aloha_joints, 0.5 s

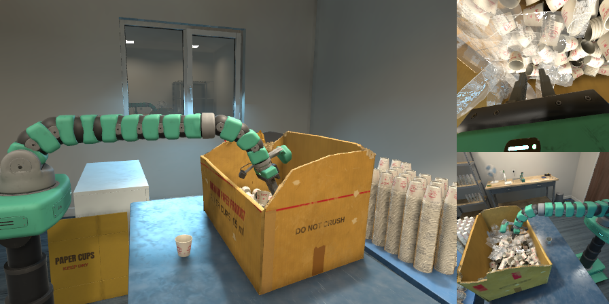R joints -9 29 13 0 3 22 -17, 885 -144 193, 44 -6 -90, 2 100 -6, 25. Torso joints 379. Camera 378 -1087 544, 31 94 -17, 95 -31 1
[-0.155, 0.512, 0.223, 0.000, 0.056, 0.384, -0.301, 0.23, 0.379]

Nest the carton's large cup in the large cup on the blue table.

[-0.257, 0.494, 0.228, 0.018, -0.029, 0.370, -0.160, 0.20, 0.379]
